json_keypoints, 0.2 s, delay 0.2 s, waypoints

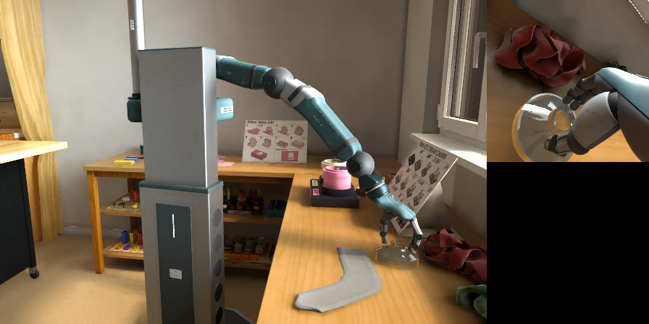R -132 -698 806, 0 0 -100, -29 -96 0, 56, tips 15 11 125, 21 82 126, 4 82 125. Base. Camera -1208 -652 1224, 92 35 -19, 35 -93 -1
{"arm": {"points": [-131.8, -698.2, 925.8, -120.7, -661.7, 805.8, -142.5, -734.4, 805.7], "thumb": [15.2, 11.3, 124.6], "index": [21.5, 82.0, 125.5], "middle": [4.1, 82.4, 125.1]}, "base": [0.0, 0.0, 0.000]}

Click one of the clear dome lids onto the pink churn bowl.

{"arm": {"points": [-131.9, -698.7, 926.3, -122.4, -667.6, 806.4, -140.6, -729.0, 806.1], "thumb": [15.3, 17.6, 124.6], "index": [21.5, 75.0, 125.5], "middle": [4.1, 75.4, 125.1]}, "base": [-0.7, 0.0, 0.000]}
